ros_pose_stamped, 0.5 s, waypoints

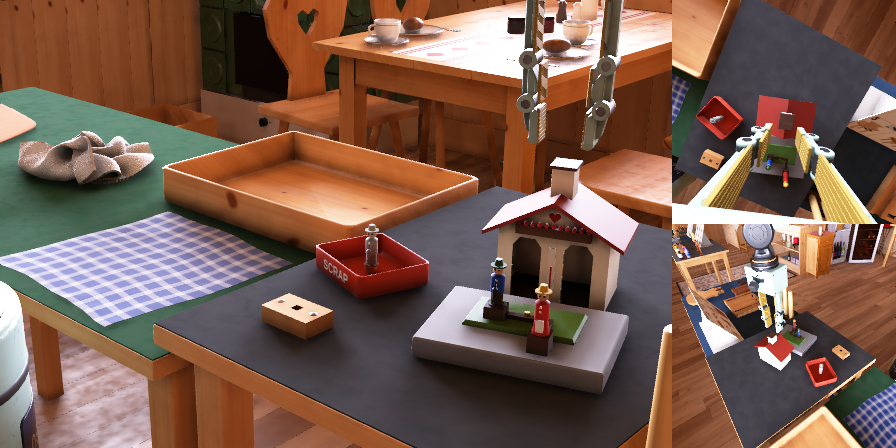R 752 -76 213, -1 -1 -100, 75 -66 0, 48. Base. Camera 167 -1098 517, 28 90 -35, 96 -29 0
pose: {position: {x: 0.7515, y: -0.0755, z: 0.2133}, orientation: {x: 0.911, y: 0.412, z: -0.006, w: 0.003}}
gripper: {position: 0.0476}
base: {forward: 0.0000, left: 0.0000, turn_left: 0.000}

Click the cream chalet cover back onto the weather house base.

pose: {position: {x: 0.7629, y: -0.0660, z: 0.2059}, orientation: {x: 0.911, y: 0.413, z: 0.001, w: 0.000}}
base: {forward: 0.0001, left: 0.0000, turn_left: 0.000}
